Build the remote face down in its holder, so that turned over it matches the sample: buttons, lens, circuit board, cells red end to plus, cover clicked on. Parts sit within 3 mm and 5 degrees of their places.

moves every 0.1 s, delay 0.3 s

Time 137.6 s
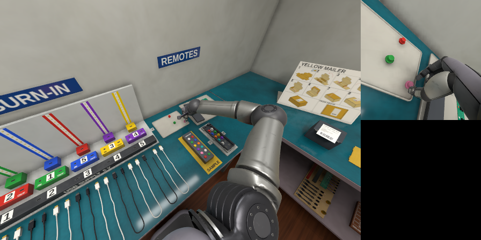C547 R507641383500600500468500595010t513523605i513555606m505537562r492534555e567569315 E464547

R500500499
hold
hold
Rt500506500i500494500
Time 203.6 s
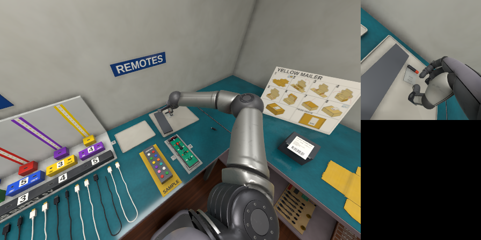C547 R482629389499600502457498590009t514524590i515555592m505536562r492534556e549564323 E464547

R493530522
R497525510
R499514503
hold
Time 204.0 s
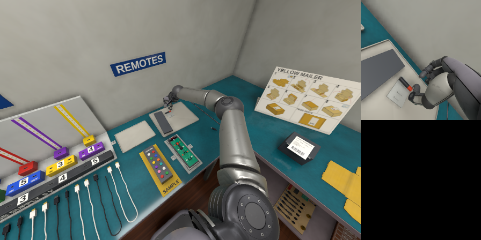C547 R479634403498600504440496580009t514524590i515555592m505536562r492534556e537572327 E464547

hold
hold
hold
hold
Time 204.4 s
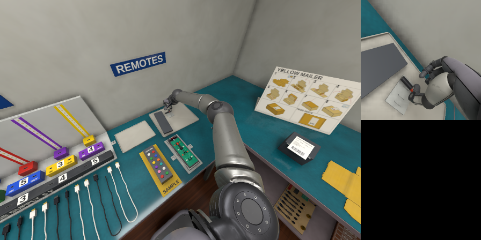C547 R478640405497600504440495580009t514524590i515555592m505536562r492534556e535575327 E464547

R500498498
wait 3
R500506498500504501500
R500513498499507501500
R500518498
R500517499
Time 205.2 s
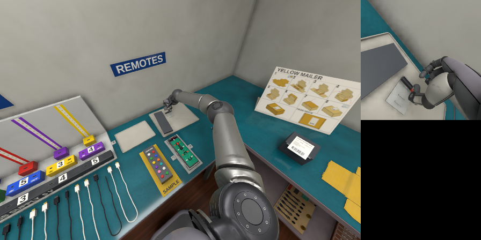C547 R478640405497600504440495580009t514524590i515555592m505536562r492534556e535575327 E464547

R500512499
hold
hold
hold
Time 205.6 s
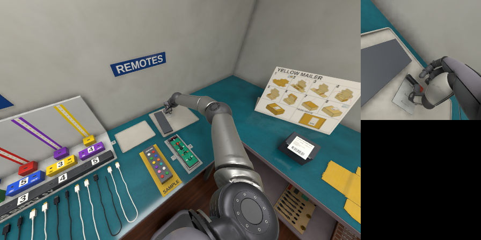C547 R478646405497600504445495583009t514524590i515555592m505536562r492534556e533577327 E464547

Rt500503500i500495500
Rt500504500
Ri500495500
Ri501495500
Rt500502500i501495500
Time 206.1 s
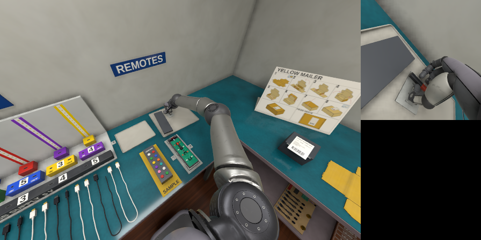C547 R478647405497600504445495583006t514526590i515553592m505536562r492534556e533577327 E464547

Ri501494499
Rt500499500i500499499
Rt500502498i500497497m500500499r500500499
Rt501504497i501496497m500500497r500500497
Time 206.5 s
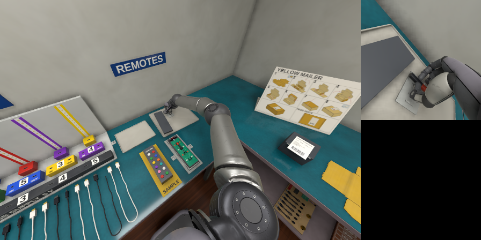C547 R478647405497600504445495583001t514528591i516547592m505536562r492534556e533577327 E464547

R500497499t501504498
R499494499t501505498i501495498m500500497e503501499
R499491499m500500497r500500498
R500487498r500500498
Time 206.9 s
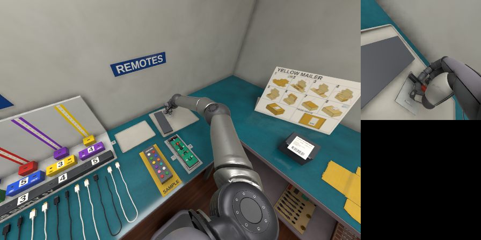C547 R478647405497600504445495583001t515528590i516547591m505537560r492534554e533577327 E464547

R500476498m500500497r500500498
R502465494
R507457480500499500500m500500497r500500498
R513457463500496499500
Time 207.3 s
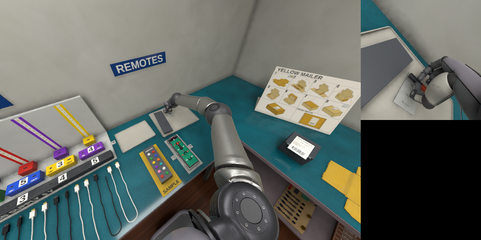C547 R478643405497600504445495583001t515528590i516546592m505537557r492534551e534575327 E464547

R518469449500484499500
R520483440500471499500m500501499r500501498
R521494437500462499500e559513478
R521498437499458499500
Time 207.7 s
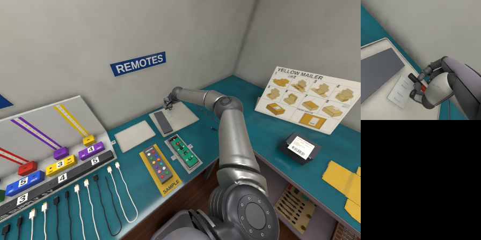C547 R481630398497600504442495582001t515528590i516546592m505537554r492534549e548565324 E464547

R521499437499457499500
R521499437499456499500m500500499r500501499
R521499436500456499500
R521498436500456499500
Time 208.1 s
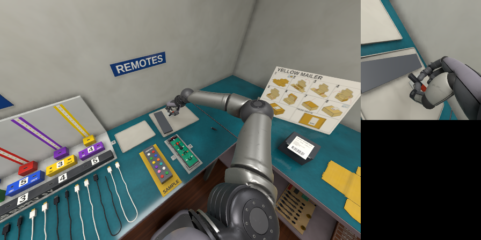C547 R488628377498600502414497551002t515528590i516546592m505538553r492535548e566570316 E464547

R521499436499456499500
R521499437499456499500
R521499437499455499500
R521500438499457499500
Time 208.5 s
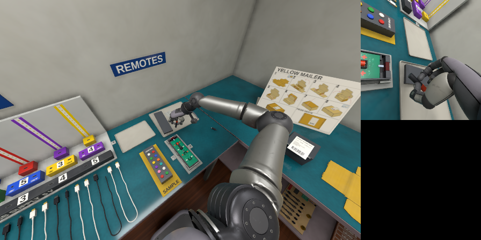C547 R495628356498600502400498503002t515528590i516546592m505537552r492536547e576574309 E464547

R521505439499466499500
R520511443499478499500
R515519456499488499500
R510523471
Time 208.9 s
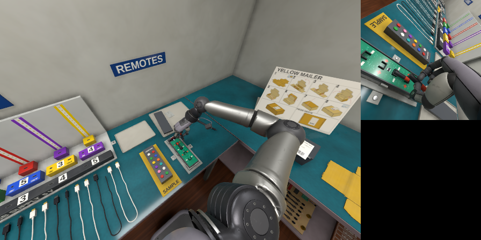C547 R503628335499600501411499454002t515528590i516546592m505537552r492536547e582577303 E464547

R504519486
hold
hold
hold
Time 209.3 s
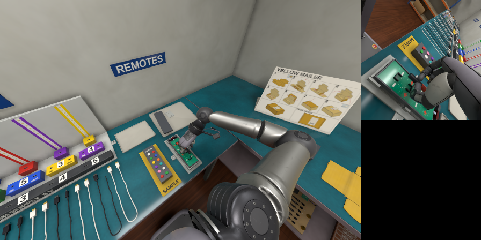C547 R508634321500600500419500441002t515528590i516546592m505537552r492536547e586580297 E464547

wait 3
R499500500
R499500501
hold
R499500500
hold
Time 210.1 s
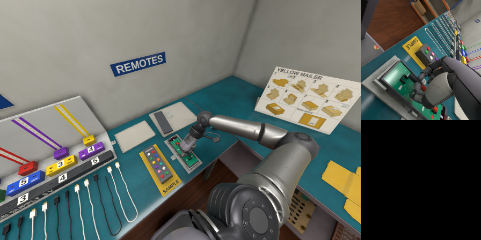C547 R508636320500600500419500441002t515528590i516546592m505537552r492536547e586580297 E464547

hold
R499505499500501500500
R499509498500502500500
R499512499
R499511499
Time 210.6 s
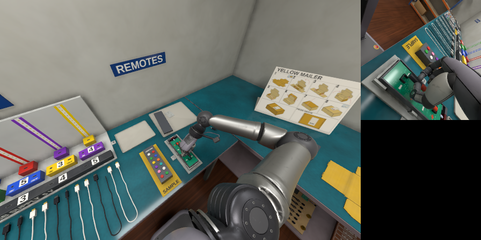C547 R508636320500600500419500442002t515528590i516546592m505537552r492536547e586580297 E464547

R500507499
R500503498
hold
hold
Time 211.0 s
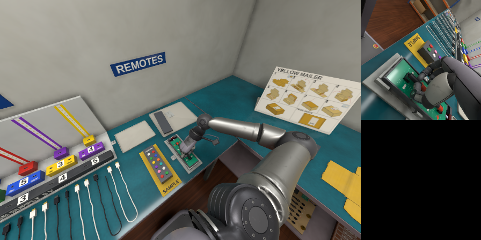C547 R508640320500600499418499443002t515528590i516546592m505537552r492536547e586580298 E464547

hold
hold
hold
R500500499
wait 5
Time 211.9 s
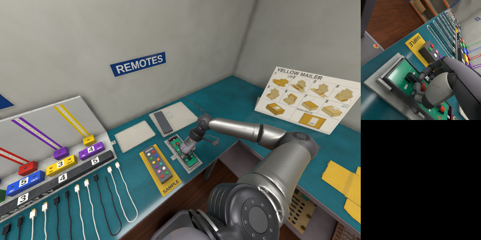C547 R508640320500600499418500443002t515528590i516546592m505537552r492536547e586580297 E464547

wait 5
Rt500503499i500497499
Rt500501500i500499500
Rt500499500i500501500
Rt500497500i500503500
Rt500496500i500504500
Rt500495500i500504500
Rt500499500i499505499m500499504r500499503
Rm500498506r500498505
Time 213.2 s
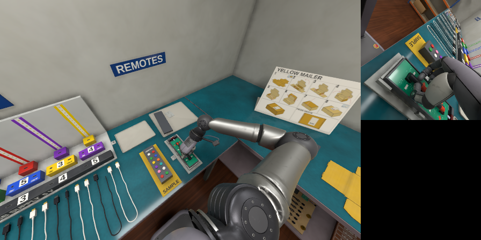C547 R508641320500600499418500443004t514526590i516548592m505537552r492536547e586581297 E464547

R499498499i499502500m500499507r500499507
R499492499m500500505r500499505
R499489499m500501504r500500503
R500490499r500500502
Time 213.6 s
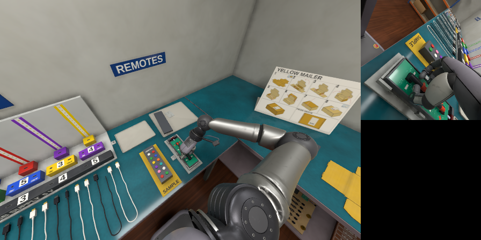C547 R508641320500600499418499443008t514524590i515554591m505536557r492534550e586581297 E464547

hold
hold
R499499500
hold
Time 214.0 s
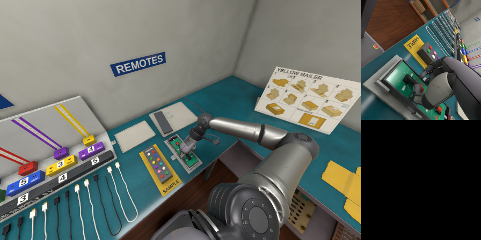C547 R508638319500600500418500443008t514525590i515554592m505536562r492534555e587581296 E464547

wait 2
Rt500504501i501495500
hold
Rt500504500i500495500
Ri500495500
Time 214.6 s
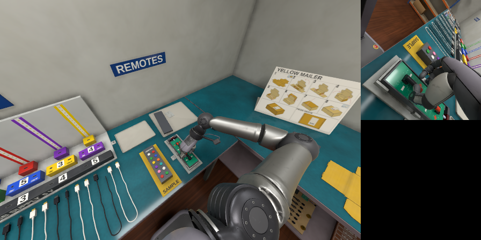C547 R508637320500600500418499443007t514525590i515553592m505537562r492534555e586581297 E464547

Ri500495500
Rt500502500i501495499
Rt500503500i501496499
Rt500504500
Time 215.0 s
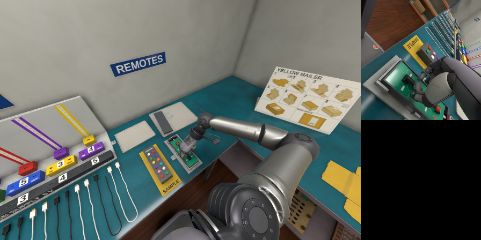C547 R508637320500600500418499443000t514529590i515546592m505537562r492534555e586581297 E464547

R499500500t500504500
R499502501500498500500t500504500
R499504501t500504500
R500507501501498500500t501504498i501496498m500500499r500500499
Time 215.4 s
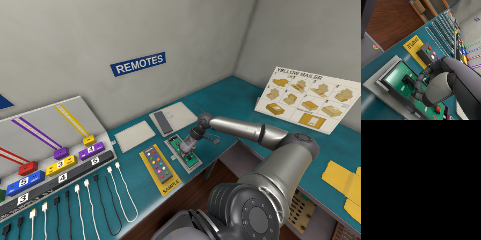C547 R508637320500600500418499443000t514532591i516543592m505537562r492534555e586581297 E464547

R500509500t500502498i500496498m500500497r500500498
R500510500t501503498i501495498r500500497
R499511500t503516489i503484488
R500509500t506526478i506476476m500500497r500500498
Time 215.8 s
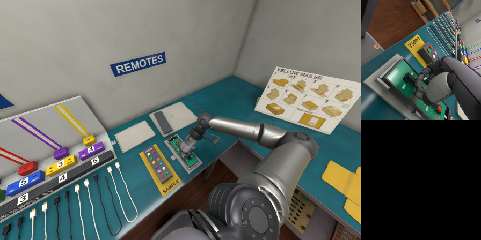C547 R508639320499600500419500441000t514534590i517543591m505537561r492534554e586580297 E464547

R500504500t507529473i506474471r500500498
R500487500m500500497r500500498
R500475500i507474472m500500497r500500498
R500475499t507527472i507474470r500500498
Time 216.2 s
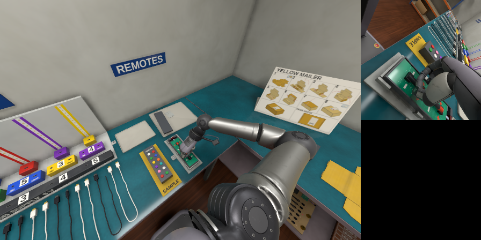C547 R508640321499600501419500441000t514535589i517542590m505537557r492534552e586580298 E464547

Rt506523478i506477477m500501498r500501498
Rt505521482i505478481
R499498500i505479481
Rt504518485i504482484m500500501
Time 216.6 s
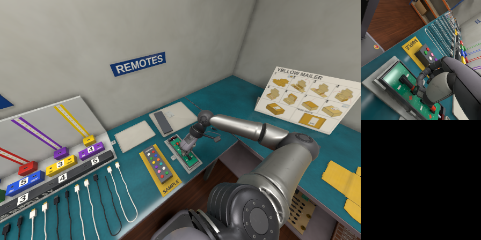C547 R508634320500600501419500441000t514537590i516543591m505537554r492534549e587581296 E464547

Rt504517487i504483486r500500501
Rt504518486i504482485m500500499r499501499
Rt504517485i504483485m500500498r500501498
Rt504515487i504485487
Rt504513489i504487489m500500498r500501498
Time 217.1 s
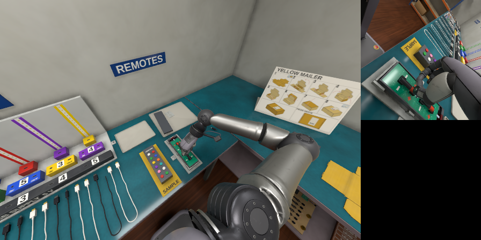C547 R508633320500600500419500441000t514536590i516542591m505538554r492535549e587581296 E464547

Rt503512490i503489490m500501498r500501498
Rt502508493i503491493
Rt502505497i501499502m500499502r500499500
Rt500489511i498516514m499496520r500492510
Rt498468516i498537516m498519548r499501539
Rt498458512i501543509m498542549r498537556
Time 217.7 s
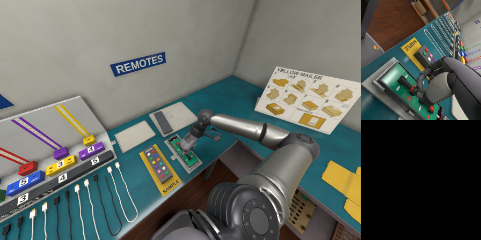C547 R508633320500600500419500441000t514535590i516542591m506538551r492537545e587581296 E464547

Rt499465503i502531499m499553531r497556544
Rt500480497i503515497r498548518
Rr501523501
Rm500507500r500511498
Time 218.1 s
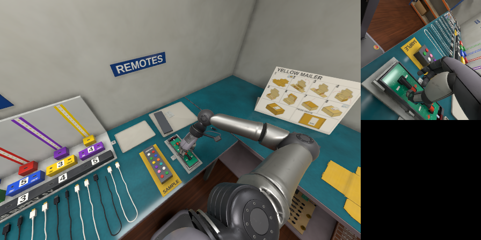C547 R508633320500600500419500441058t512501606i516581606m503562603r490549597e587581296 E464547

R498498502t500503501i500496501m500496500r500500498
R493490510t500504501m500496499r500498499
R487483519500502500500i500496501m500496500r500496500
R482484527500511499500t500505501i500499500m500496500r500497500
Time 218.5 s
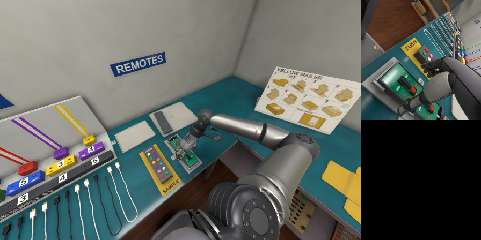C547 R508633320500600500419500441081t512489603i518589604m504588606r489586603e586581296 E464547

R480490529500522500500t500506500m500497500r500498500
R482496527500532500500
R485498524500538500500t500502500
R486499522500541500500
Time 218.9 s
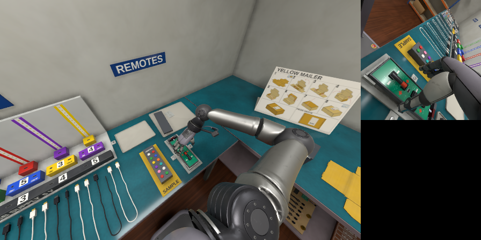C547 R504629327500600500415500447074t512494604i517580607m504582605r489581602e583578302 E464547

R487499521500542500500t500501500i500506498
R486499520500543500500t500509501i500503499m500497500
R486499520500543500500t500500501i501503498m499500500
R486499520500543501500t500498500i501502499m500501500
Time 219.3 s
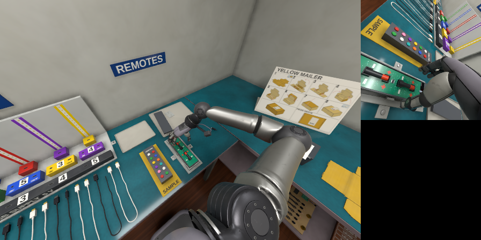C547 R499628335501600500401501488070t512498604i517580607m504581605r489581602e583578301 E464547

R486499520501543501500i500503498m500501500
R486499520500543501500i500503498
R486499521500543500500i500503498
R486499521500543500500i500503498
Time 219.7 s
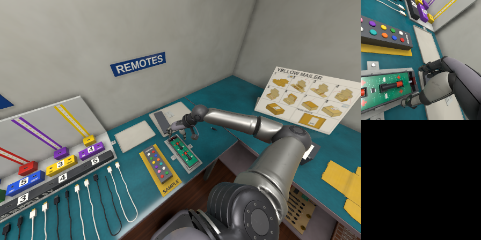C547 R495628342501600499407501538068t512499605i518579607m503580605r489581602e582577303 E464547

R486500521501543500500t500508501m500498500e471489526
R486499521501544500500t501523500i500495501m500493500e469489526
R486499521501544501500t502537496i500486502m500489500
R486499521501543501500t500491499i500506498m500503500
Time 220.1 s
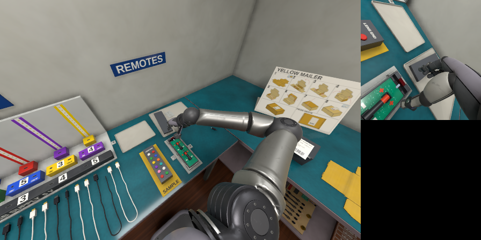C547 R490628349501600499437502578069t512498605i517579607m503580605r489581602e574573310 E464547

R486499520501543500500i500510497
R487499520500543500500i500510497
R487499520500543500500t500490499i500502499
R487499520500543500500e451496516
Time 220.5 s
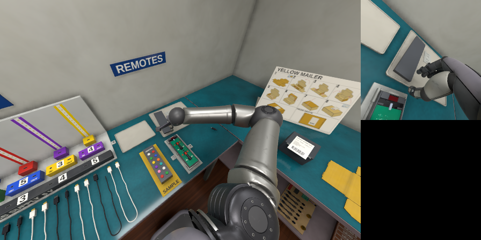C547 R486628357500600499483501599048t513515606i517575608m503576605r489581602e561569319 E464547

R486499520501543500500e450499513
R486499519500543500500e449502510
R486499519500542500500e448503507
R487499519500542499500e446506504
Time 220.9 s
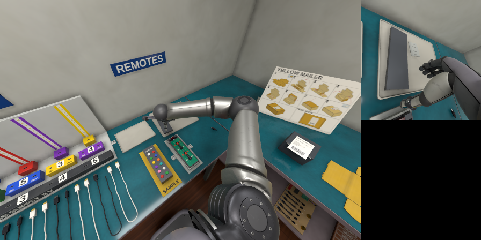C547 R482628364500600499533501594070t513498605i517581606m503581605r489581602e544567325 E464547

R486501521501540499500e444511501
R482507528501532499500
R480513532501521500500
R483520527
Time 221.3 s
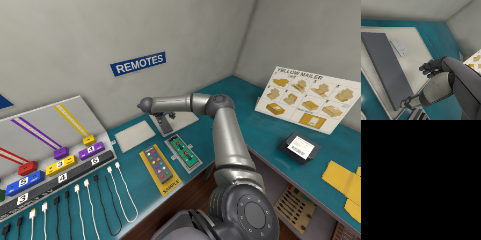C547 R477628371499600499575501566070t513498605i517581606m503581605r489581602e525569327 E464547

R490523517501504500500
R496517508501501500500
hold
hold
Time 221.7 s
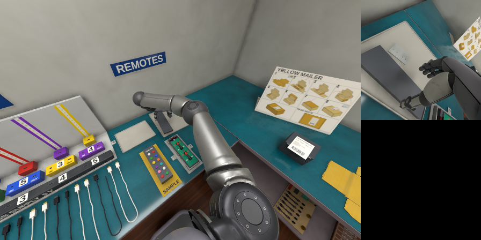C547 R471634381500600499589501546070t513498605i517581606m503581605r489581602e508575324 E464547

hold
hold
R500499499
R500501499
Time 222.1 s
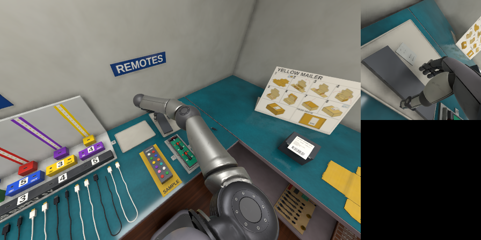C547 R470637382500600499589501546070t513498605i517581606m503581605r489581602e506577324 E464547

R500507500
R501513500500500501500
R501516500
R501515499
R500510499
hold
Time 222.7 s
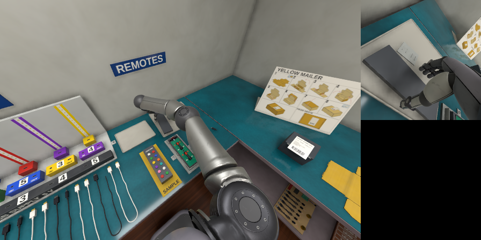C547 R471640383499600499589501546070t513498605i517581606m503581605r489581602e506579323 E464547

hold
hold
Ri500501500m500499500r500499500
Rt500504500i500497500m500495500r500495500
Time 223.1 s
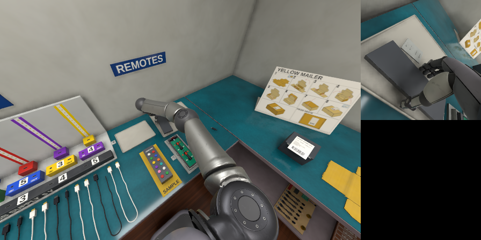C547 R471644383499600499589502546070t513498605i517581606m503581605r489581602e505580323 E464547

hold
Rt500504500m500495500r500495500
Rt500504500i500497500m500495500r500495500
Rt500504500m500495500r500495500
Rt500504500i500497500m500495500r500495500
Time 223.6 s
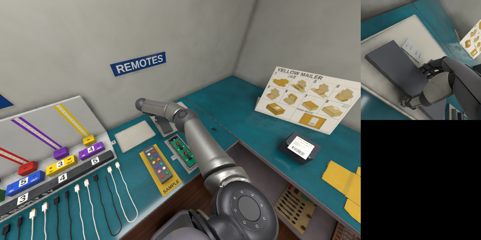C547 R471644383499600499589502546062t513502605i517578606m503576605r490576602e505580323 E464547

Rt500499500i501497500m500499500r500495500
Rm500501500r500501500
Ri500497500m500501500r500501500
Rt499500500i500497500
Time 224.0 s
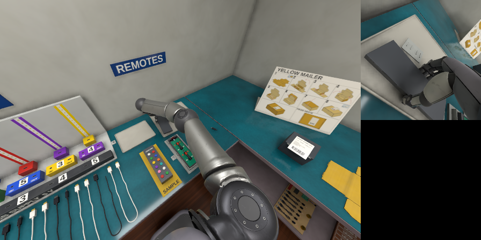C547 R471644383499600499589502546057t513504605i517574606m503572605r489571602e505580323 E464547

Ri500497500
Ri500497500
Rt500510500i500496500m500497500r500499500
Rt502529497i499487499m500492499r500496500
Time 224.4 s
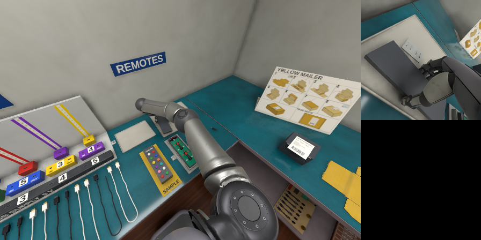C547 R471644383499600499589502546057t513502605i518572606m503573605r489572602e505580323 E464547

Rt504544490i499477496m500487498r500494500
Rt504544488i499475495m500487497r500493499
R501489498t503544486i500472494m501484497
R501475496r501493499
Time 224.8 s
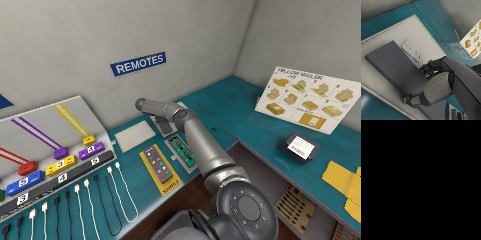C547 R471644383499600499589502546052t513506605i517571606m503571605r489571602e505580323 E464547

R507463487e525479509
R516459472
R525467458500498500500
R531479447500496500500e561472505
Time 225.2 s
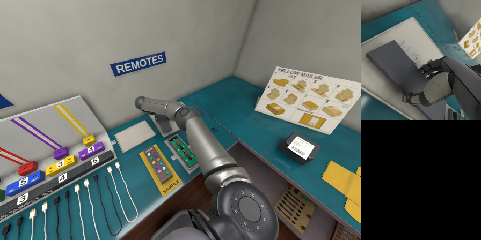C547 R471638381499600499589502546052t514507605i518571606m504571605r490570602e509576324 E464547

R534491441500494500500
R535497438500493500500e554479496
R536500437499492500500
R536500436499492499500
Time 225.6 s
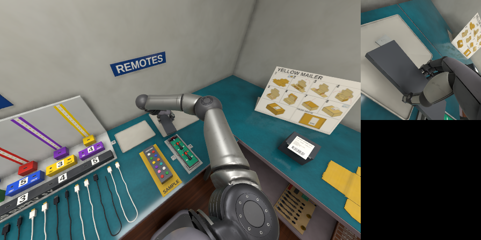C547 R480629366498600500587501549052t514507605i518571606m504571605r490570602e528567327 E464547

R535501438499493499500
R534502440499495499500t501544486e537496490
R529506449499497500500e529499491
R523511460499498500500
